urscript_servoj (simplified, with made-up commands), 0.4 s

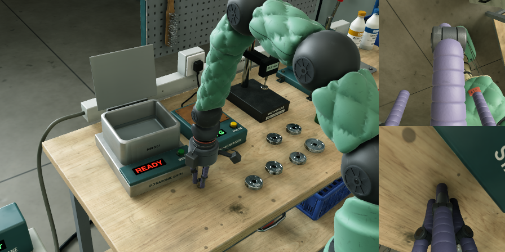R joints 95 33 19 93 6 15 -86, -11 -646 26, 0 0 -100, -26 -96 0, 18. L joints -29 48 -10 75 -18 78 35, 569 -52 461, 0 0 -100, 0 -100 0, 102. Torso joints 448. Camera 571 -5 874, -51 -62 -60, -80 60 5
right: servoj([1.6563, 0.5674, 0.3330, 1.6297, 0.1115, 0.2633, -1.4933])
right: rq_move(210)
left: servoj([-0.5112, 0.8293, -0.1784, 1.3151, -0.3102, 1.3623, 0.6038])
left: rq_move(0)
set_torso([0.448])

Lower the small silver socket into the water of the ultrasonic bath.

right: servoj([1.6558, 0.5476, 0.3301, 1.6432, 0.1065, 0.2724, -1.4879])
right: rq_move(254)
